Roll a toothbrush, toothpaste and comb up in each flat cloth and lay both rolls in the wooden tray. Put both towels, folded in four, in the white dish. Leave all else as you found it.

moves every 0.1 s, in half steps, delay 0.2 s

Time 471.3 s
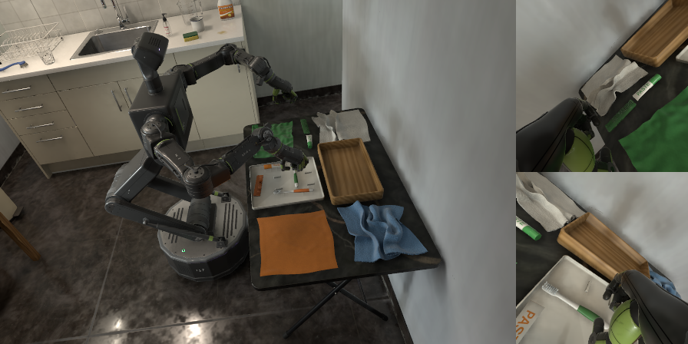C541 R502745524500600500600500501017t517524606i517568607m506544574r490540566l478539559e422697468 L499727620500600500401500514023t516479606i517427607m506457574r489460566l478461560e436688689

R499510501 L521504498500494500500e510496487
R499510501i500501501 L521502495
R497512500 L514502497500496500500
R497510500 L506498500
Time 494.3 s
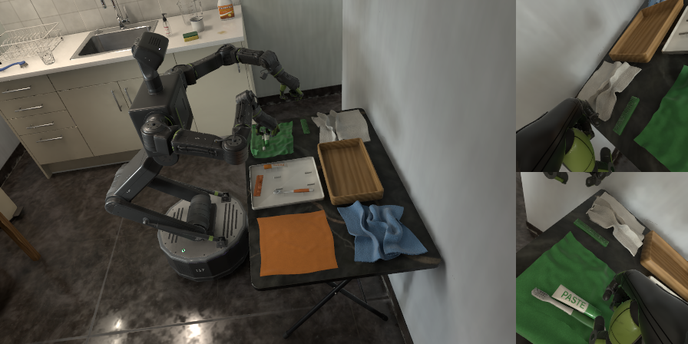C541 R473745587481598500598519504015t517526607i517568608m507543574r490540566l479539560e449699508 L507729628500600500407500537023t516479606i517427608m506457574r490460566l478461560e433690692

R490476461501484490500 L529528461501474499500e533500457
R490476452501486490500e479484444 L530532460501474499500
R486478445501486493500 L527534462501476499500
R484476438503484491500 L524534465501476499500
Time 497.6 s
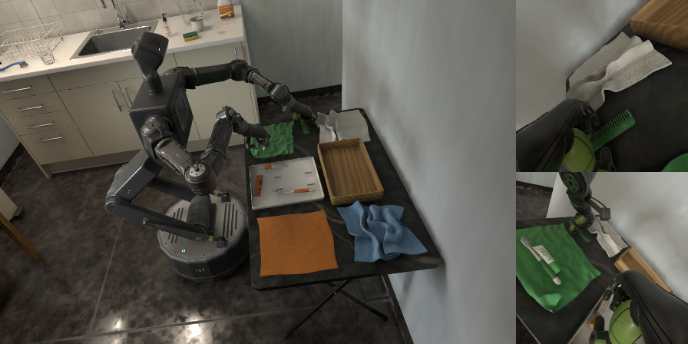C541 R467733553500600500594500534015t517526607i517568608m507543574r490540566l479539560e424695470 L519757613500600500400500494023t516479606i517427608m506457574r490460566l478461560e445702671

hold
Lt501495500i501505500
hold
Li500505500
Lt500498500i500505500
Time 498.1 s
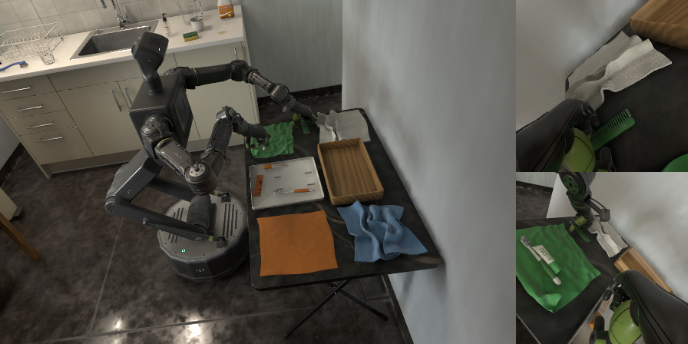C541 R467733553500600500594500534015t517526607i517568608m507543574r490540566l479539560e424695470 L519757613500600500400500494019t517477606i517429608m506457574r490460566l478461560e445702671

Lt500499500i500505500
Lt499503500i500505500
Lt500501500i500501500
Lt500498499i500502499m500500498r500500499l501500499
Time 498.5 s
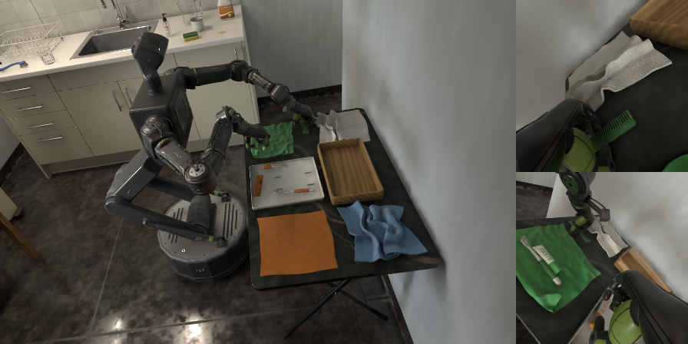C541 R467733553500600500594500534015t517526607i517568608m507543574r490540566l479539560e424695470 L519757613500600500400500494014t517474607i517435608m506457574r490460566l478461560e445702671

Lt500496499i500502498m500500497r500500497l501500497
Lt500495499i500504499m500500497
Li501505498m500500497r500500497
Lm500500497r500500497l500500498
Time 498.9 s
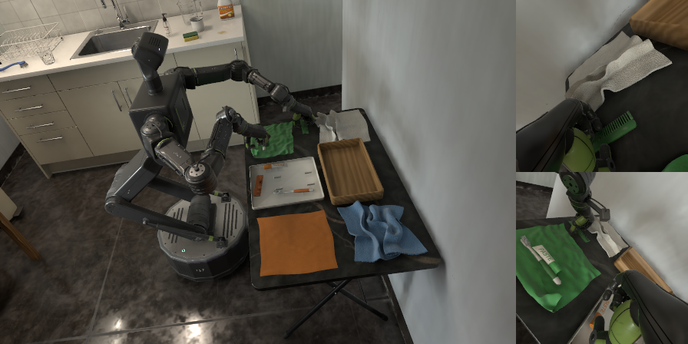C541 R466733553500600500594500534015t517526607i517568608m507543574r490540566l479539560e424695470 L519757613500600500400500494013t517474606i517435608m506457572r491460564l479461558e445702671

Li501505498m500500497l500500498
Lm500500497r500500497l500500498
Lm500500497l500499498
hold
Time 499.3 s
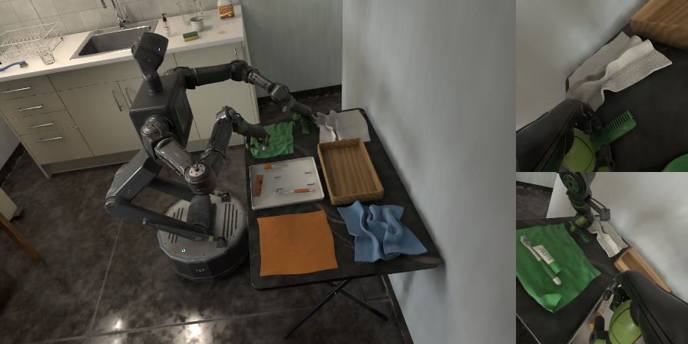C541 R466733553500600500594500534015t517526607i517568608m507543574r490540566l479539560e424695470 L519757613500600500400500494013t517473607i518435608m506457569r491460561l479461555e445702671

Lm500499498r499499498l500499498
L499496501
L499488501
L499480501m500499499r500498499l500499499
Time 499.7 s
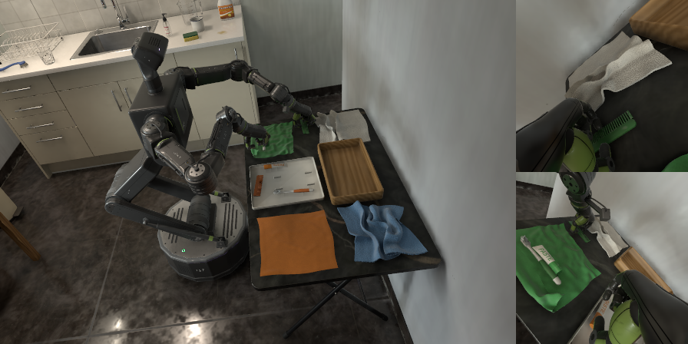C541 R466733553500600500594500534015t517526607i517568608m507543574r490540566l479539560e424695470 L519757613500600500400500494013t517473607i518435608m506456565r490459558l479459553e445702671

L499476501
L499478501
L499480499e501482501
Re500494500 L494480497e500484503
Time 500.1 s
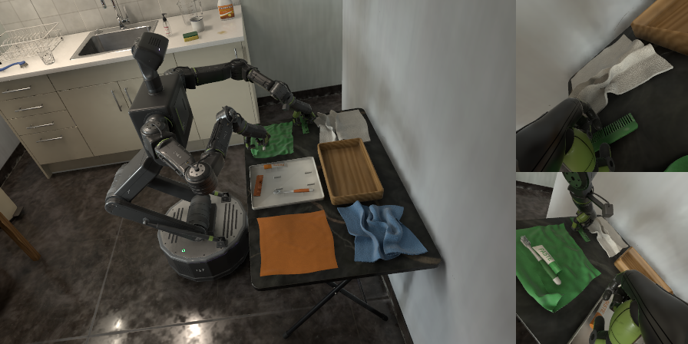C541 R466733553500600500594500534015t517526607i517568608m507543574r490540566l479539560e424695470 L519753613500600500400500494013t517473607i518435608m506455565r490458557l478458552e445700672

L487480496500500497500
L477480492500500494500
L466480484500498494500
L456480480500498494500
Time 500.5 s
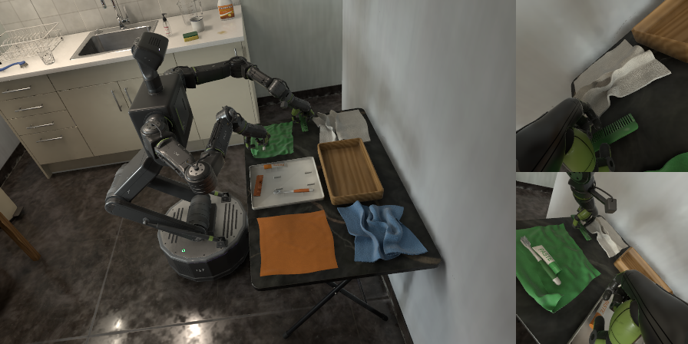C541 R467733553500600500594500534015t517526607i517568608m507543574r490540566l479539560e424694470 L516749612502600500400502494013t517473607i518435608m506455565r490458557l478458552e444698673

L447482478500500494500
L441482475500500494500
L440484473500500494500
L441488475500500494500e501492499
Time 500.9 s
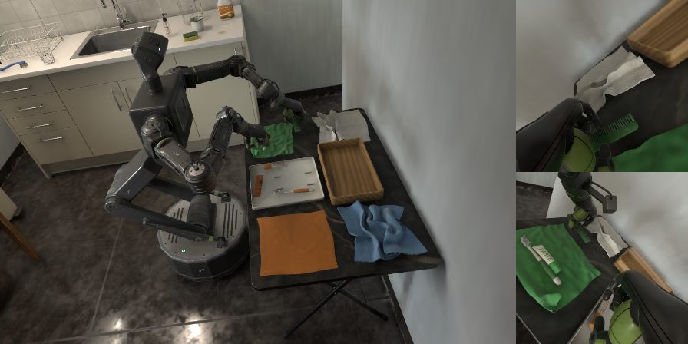C541 R466733553500600500594500534015t517526607i517568608m507543574r490540566l479539560e424694470 L505745607507600500400507493013t517473607i518435608m506455565r490458557l478458552e443697675

L444492475
L448494476500500494500
L447498478500500492500
L446500476500500492500
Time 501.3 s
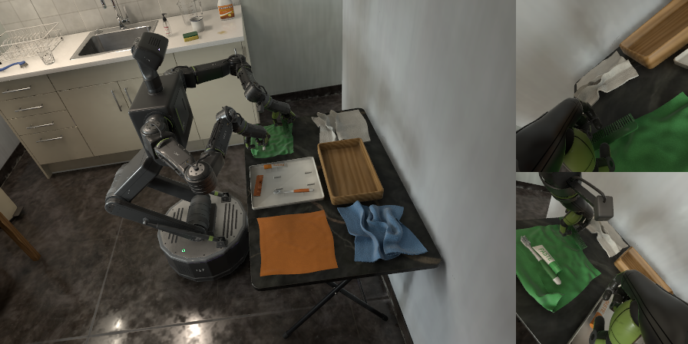C541 R466733553500600500594500534015t517526607i517568608m507543574r490540566l479539560e424694470 L494744602511599500401511493013t517473607i518435608m506455565r490458557l478458552e444697675

L446500476501500493500
L444500478501500493500
L444500478500500492500e509502479
L450502477500500492500
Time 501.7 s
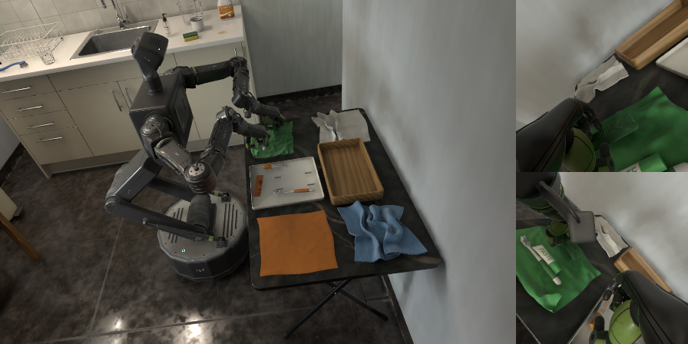C541 R467733553500600500594500534015t517526607i517568608m507543574r490540566l479539560e424694470 L482744597518598500402518493013t517473607i518435608m506455565r490458557l478458552e445699672

L456502480500500492500
L461504486500500492500
L473504491500500492500
L483506495500500494500
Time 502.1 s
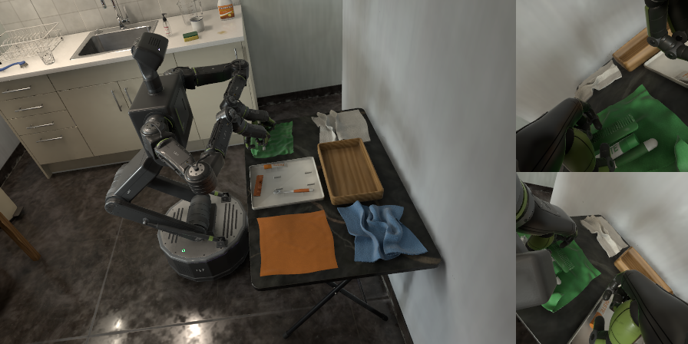C541 R466733553500600500594500534015t517526607i517568608m507543574r490540566l479539560e424694470 L472745592525597500403525493013t517473607i518435608m506455565r490458557l478458552e447701667

L490508499
L496512502501500499500
L499516501
L499514501
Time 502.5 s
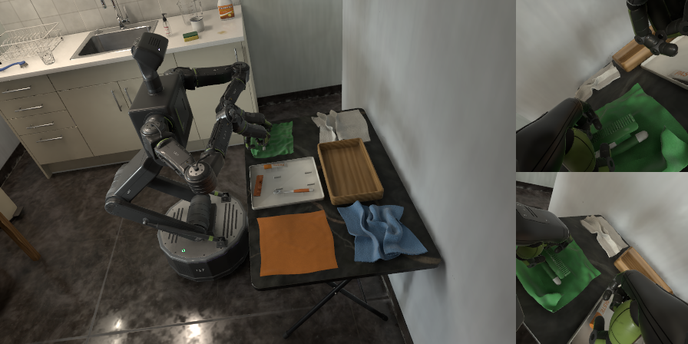C541 R467733553500600500594500534015t517526607i517568608m507543574r490540566l479539560e424694470 L470747591528596500404527493013t517473607i518435608m506455565r490458557l478458552e447703665

L499506501
hold
hold
L499502501
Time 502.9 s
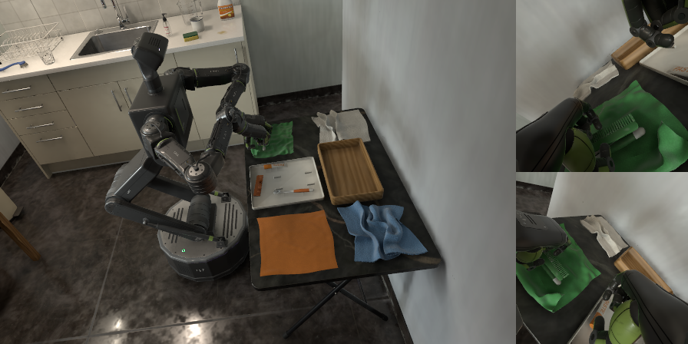C541 R466733553500600500594500534015t517526607i517568608m507543574r490540566l479539560e424694470 L470749591528596501404528493013t517473607i518435608m506455565r490458557l478458552e447704665

L499504501
L499506501
L501506501
L501506501
L499506501
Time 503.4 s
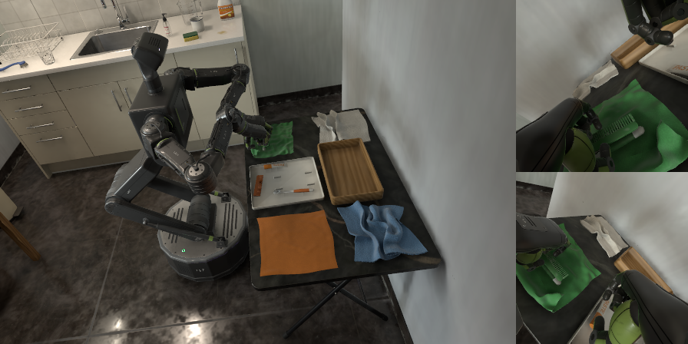C541 R467733553500600500594500534015t517526607i517568608m507543574r490540566l479539560e424694470 L470751591527596501404527493013t517473607i518435608m506455565r490458557l478458552e446705665

L499504501
hold
hold
hold
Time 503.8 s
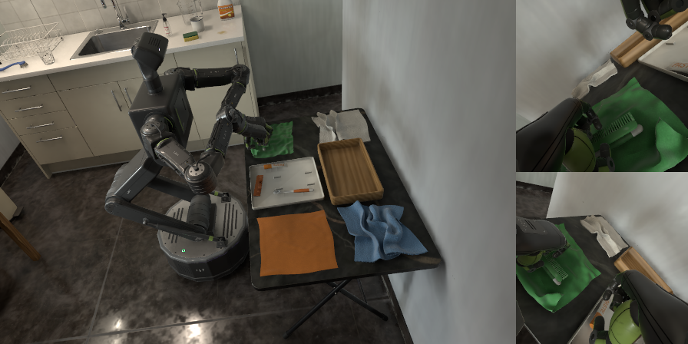C541 R466733553500600500594500534015t517526607i517568608m507543574r490540566l479539560e424694470 L471752591528596501404528493013t517473607i518435608m506455565r490458557l478458552e446706665

Lt500499499i501502499
Lt499500500i500501500
Lt500502500i500498500
Lt499505501i499495500
Lt500506500i499493500m500501502r500500502l500500501
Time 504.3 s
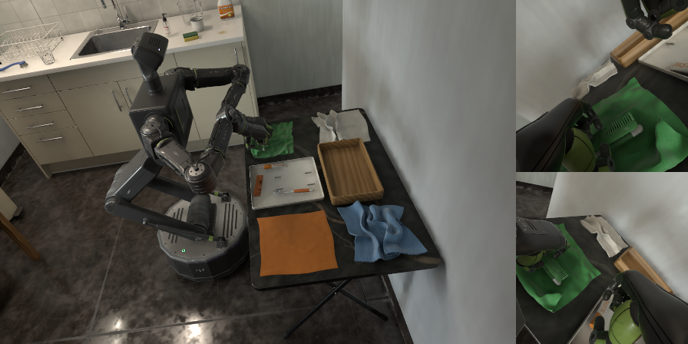C541 R467733553500600500594500534015t517526607i517568608m507543574r490540566l479539560e424694470 L471752591528596501404527493014t517473607i518435608m506455565r490458557l478458552e446706665

Lt500503499m500501505l500502503
Lt500501499m500501507r500502506l500501503
Li500499499m500500506l501502505
Lm500500505r500501504
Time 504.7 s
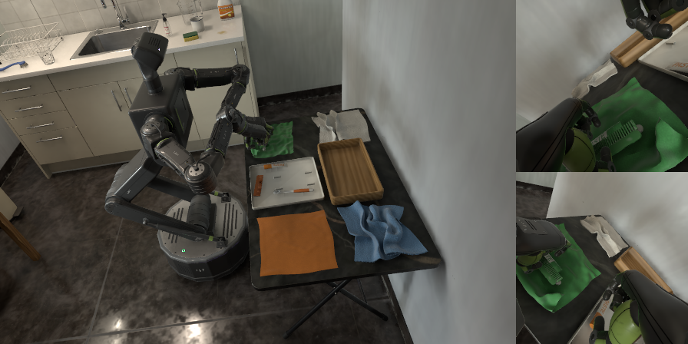C541 R467733553500600500594500534015t517526607i517568608m507543574r490540566l479539560e424694470 L471752591528596501404527493022t517479607i517428608m506456568r490458559l478460554e446706665

Lr500501503l501501504
Lr500500502l500500502
Lr500500502
Ll500500501
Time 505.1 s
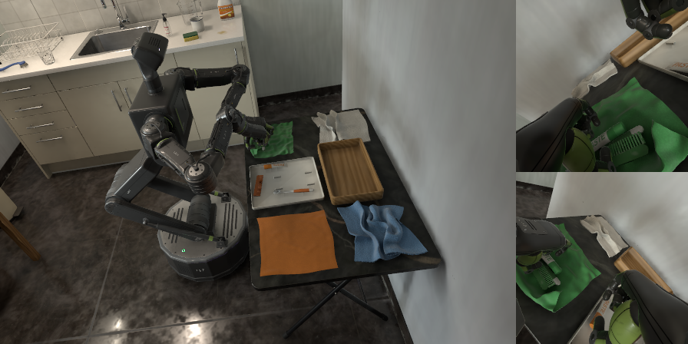C541 R467733553500600500594500534015t517526607i517568608m507543574r490540566l479539560e424694470 L471752591528596501404527493022t517479607i517428607m506456574r490460565l479461558e446706665

hold
L499494501
L499488501
L496480502e503486500
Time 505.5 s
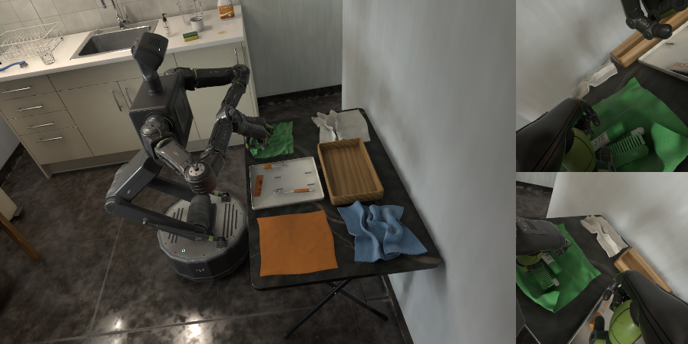C541 R467733553500600500594500534015t517526607i517568608m507543574r490540566l479539560e424694470 L471752591527596501404527493022t517479607i517428607m506456574r490460566l479461560e446706665

L496472502e504480501
L496468502
L496468502
L495472506500504503500
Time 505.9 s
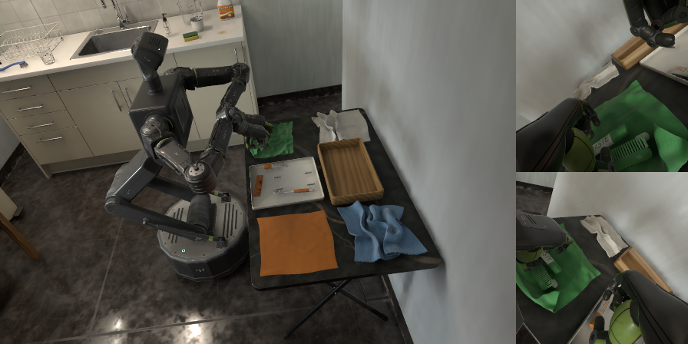C541 R467733553500600500594500534015t517526607i517568608m507543574r490540566l479539560e424694470 L470747591528596500404528493022t517479607i517428607m506456574r490460566l479461560e447702665

L495476511500512508500
L495478523502516513500
L494478536502516516500
L491480547502518516500
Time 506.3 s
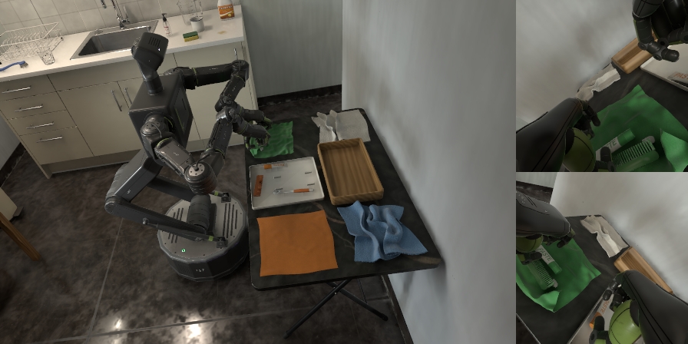C541 R467733553500600500594500534015t517526607i517568608m507543574r490540566l479539560e424694470 L469742593523597499403523498022t517479607i517428607m506456574r490460566l479461560e445699670

L488482557502518516500e458470579
L488482565502516516500
L485484574503516514500
L484486581503518514500
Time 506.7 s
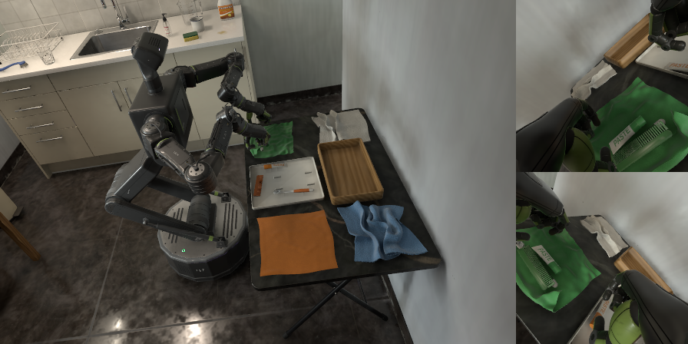C541 R467733553500600500594500534015t517526607i517568608m507543574r490540566l479539560e424694470 L467738604512599499401512512022t517479607i517428607m506456574r490460566l479461560e437693687

L484486587502518516500
L488488568500514511500
L494494533
hold
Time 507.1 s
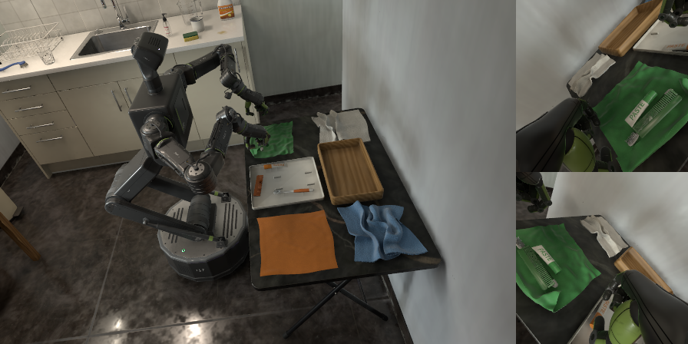C541 R466733553500600500594500534015t517526607i517568608m507543574r490540566l479539560e424694470 L464735622501600500403501524022t517479607i517428607m506456574r490460566l479461560e420690704

hold
L499498499
hold
Li500500501
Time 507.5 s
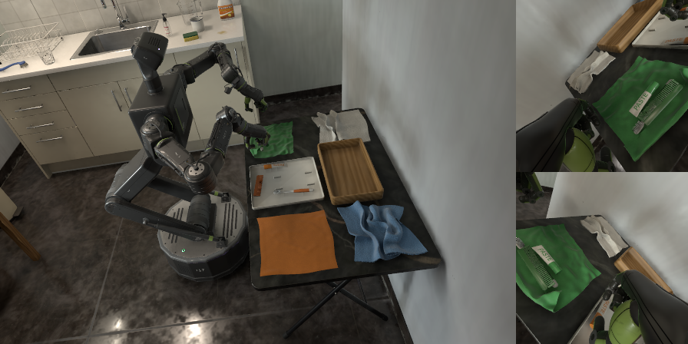C541 R467733553500600500594500534015t517526607i517568608m507543574r490540566l479539560e424694470 L464735624500600500403500526022t517479607i517428607m506456574r490460566l479461560e419690705

Lt500501503i500497506m500500504
Lt501510513i501486515m499498521
Lt501522517i501474516m498478542
Lt500529513i504472510m499445546
Lt500524505i505484503m501446530
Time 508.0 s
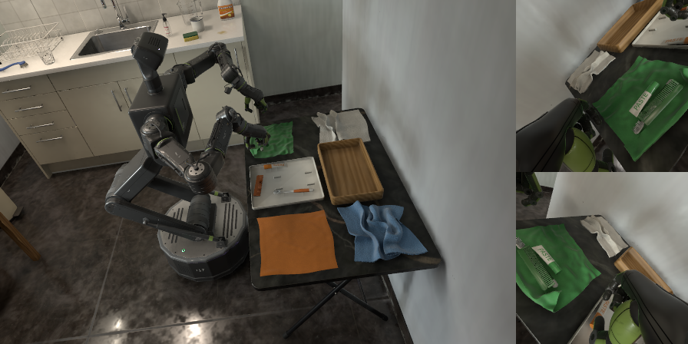C541 R467733553500600500594500534015t517526607i517568608m507543574r490540566l479539560e424694470 L464735624500600500403500526040t518488619i517413622m505454596r490460566l479461560e419690705

Lt498512499i506496500m502458509
Lt498505499i504498500m501482500
hold
hold
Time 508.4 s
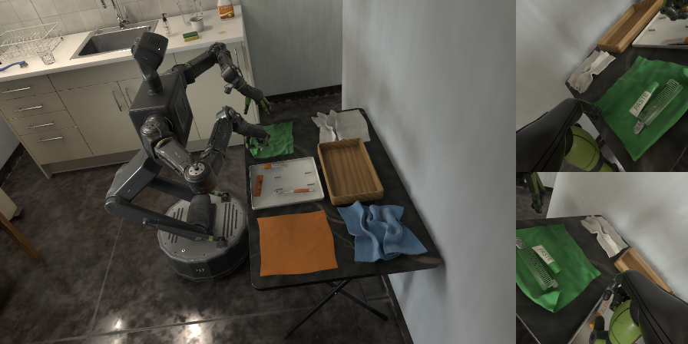C541 R467733553500600500594500534015t517526607i517568608m507543574r490540566l479539560e424694470 L464735624500600500403500526096t516511623i523397625m506397626r490460566l479461560e419690705

hold
hold
Rt501498504i500504506m499500505 Lm500499499
Rt501488513i500516515m499501521
Rt500474517i502529517m498522542
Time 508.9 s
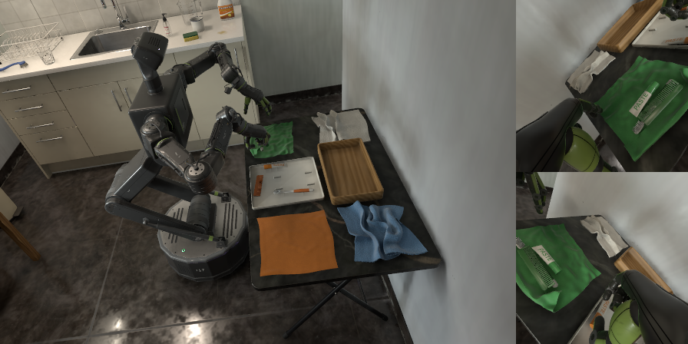C541 R467733553500600500594500534015t517526607i517568608m507543574r490540566l479539560e424694470 L464735624500600500403500526096t515512623i524394624m506394626r490460566l479461560e419690705

Rt499468512i503529510m500555545
Rt498474504i505520502m501554530
Ri505509499m502542509
Ri504504499m501519500
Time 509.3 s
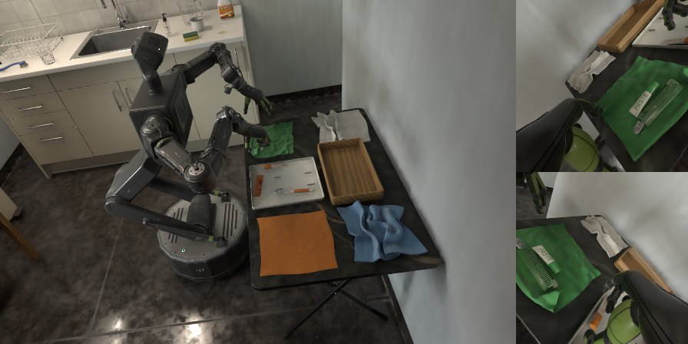C541 R467733553500600500594500534076t517497624i519600625m505576623r490540566l479539560e424694470 L464735624500600500403500526096t515512623i524394624m506393625r490460566l479461560e419690705

hold
hold
hold
hold
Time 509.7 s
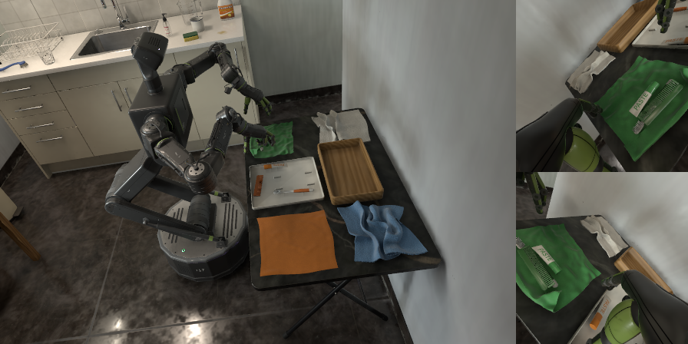C541 R467733553500600500594500534096t516488623i524603625m506606625r490540566l479539560e424694470 L464735624500600500403500526096t515512623i524394624m506393625r490460566l479461560e419690705

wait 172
R497498509t499504501i500499500m500498500 L497498497500500503500t500496501i500503501m500503500
R495498517500502500500t499516501i500489500m500488500 L496498499502498504500t500484501i500515501m500513500
R493498519500504500500 L496498499500498503500t500484501
R495498517t500512500m500488500 L494500497500498503500t500487500i500511500m500513500
